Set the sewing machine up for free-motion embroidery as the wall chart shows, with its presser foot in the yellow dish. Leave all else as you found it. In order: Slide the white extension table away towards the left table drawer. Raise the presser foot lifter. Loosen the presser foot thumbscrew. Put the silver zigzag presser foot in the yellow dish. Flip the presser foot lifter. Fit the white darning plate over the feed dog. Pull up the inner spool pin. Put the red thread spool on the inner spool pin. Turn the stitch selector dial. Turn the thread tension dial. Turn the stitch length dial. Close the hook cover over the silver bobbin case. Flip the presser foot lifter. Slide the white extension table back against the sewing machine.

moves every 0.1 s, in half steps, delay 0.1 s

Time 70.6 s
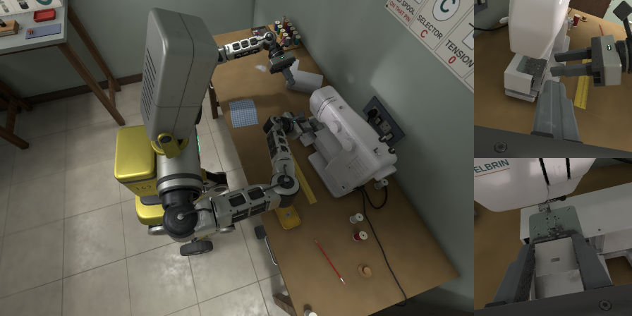C563 R578709393580547537542500409041e534665303 L561685429547534419414500450000e466678455

R480502498 B510500498
R478500499 B511500499
R478500499500498500500 B511500499
R478500499 B511500499
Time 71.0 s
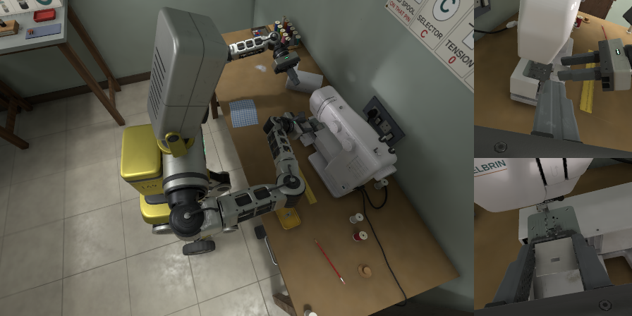C563 R578709393580547536541500409041e539665303 L566685429547534418413500450000e471678456

R478500499 B510500499
R478500499 B510500499
R478500499e499496506 B511500498
R479502500e499492506 B511500498
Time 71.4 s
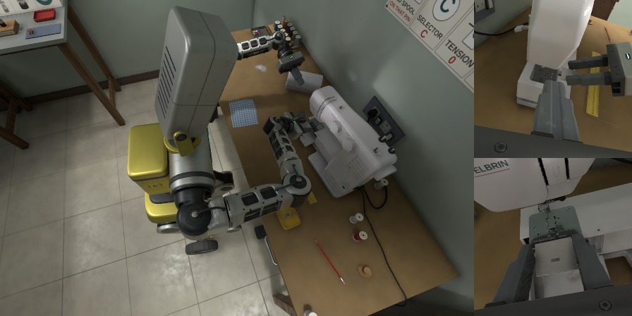C563 R578709393580547537542500409041e543665304 L570685429547534418413500450000e476678457

R479502500e499498502 B510500499
R480500498e499502502 B509500499
R482498499 B509500499
R484500500 B508500499
